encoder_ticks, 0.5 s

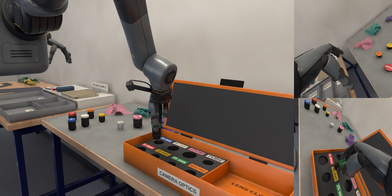R joints 10 117 -49 133 122 -10 -44, 376 -358 138, 1 -1 -100, 72 69 0, 22, tips 17 25 124, 25 64 125, 6 64 124, -13 42 56. L joints -29 59 40 135 67 -78 15, 408 455 318, 1 1 -100, -100 1 -1, 96, tips 17 13 122, 29 -106 123, 6 -107 125, -18 -107 121. Torso joints 792. Camera -159 -885 397, 67 71 -21, 73 -68 0
2165,3383,1492,3562,3441,1932,1546,22,17,25,124,25,64,125,6,64,124,-13,42,56,1718,2715,2507,3587,2815,1158,2216,96,17,13,122,29,-106,123,6,-107,125,-18,-107,121,792

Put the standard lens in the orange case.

2388,3397,1227,3383,3876,1764,1042,8,19,39,121,24,58,123,6,59,122,-13,42,56,1719,2717,2509,3587,2816,1156,2217,96,17,13,122,29,-106,123,6,-107,125,-18,-107,121,791
